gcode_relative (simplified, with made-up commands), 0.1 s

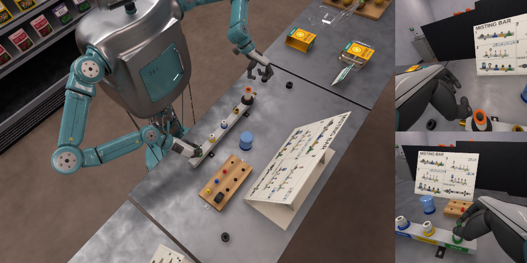R 390 -121 105, 8 61 -79, 99 -14 0, 0, tips 15 37 124, 16 59 125, 6 44 66. L 416 281 172, 23 -37 -90, -85 -52 -1, 15, tips 17 -26 106, 17 -68 108, 7 -44 74. Base. Camera 775 -449 1049, -39 35 -85, 76 64 -9

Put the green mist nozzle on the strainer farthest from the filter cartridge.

T1 G91 G1 X-0.1 Y0.1 Z-1.2 A0.0 B0.0 C0.0 S0.6
